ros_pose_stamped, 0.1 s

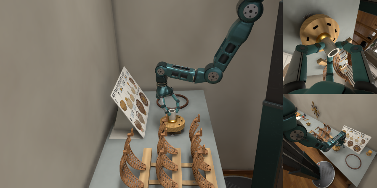R 363 225 109, -55 19 -82, -77 26 58, 34, tips 0 -25 151, 23 13 152, -22 13 152. Base. Camera -406 1245 855, 62 -65 -44, -74 -67 -7
pose: {position: {x: 0.3631, y: 0.2247, z: 0.1090}, orientation: {x: 0.554, y: -0.775, z: -0.247, w: 0.177}}
gripper: {position: 0.0340}
thumb: {thumb_x: 0.0000, thumb_y: -0.0247, thumb_z: 0.1513}
index: {index_x: 0.0227, index_y: 0.0131, index_z: 0.1523}
middle: {middle_x: -0.0217, middle_y: 0.0125, middle_z: 0.1523}
base: {forward: 0.0000, left: 0.0000, turn_left: 0.000}

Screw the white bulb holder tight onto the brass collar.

pose: {position: {x: 0.3609, y: 0.2235, z: 0.1100}, orientation: {x: 0.412, y: -0.858, z: -0.279, w: 0.130}}
gripper: {position: 0.0194}
thumb: {thumb_x: 0.0000, thumb_y: -0.0013, thumb_z: 0.1397}
index: {index_x: -0.0103, index_y: -0.0049, index_z: 0.1304}
middle: {middle_x: 0.0110, middle_y: -0.0063, middle_z: 0.1303}
